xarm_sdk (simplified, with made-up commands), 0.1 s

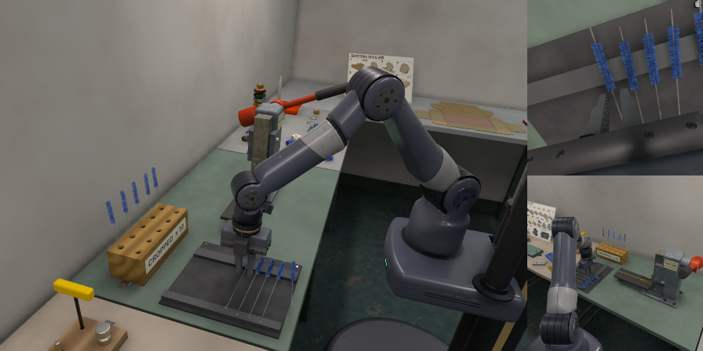R 523 262 23, 0 0 -100, -100 3 0, 18. Base. Camera 330 963 660, 20 -87 -46, -96 -26 6
arm.set_servo_cartesian([522.6, 262.4, 22.7, 179.8, -0.2, -91.6])
arm.set_gripper_position(137)
base.move(0.0, 0.0, 0.0)

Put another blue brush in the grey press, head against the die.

arm.set_servo_cartesian([523.3, 262.2, 22.7, 179.8, 0.3, -91.6])
arm.set_gripper_position(0)
base.move(0.0, 0.1, 0.0)
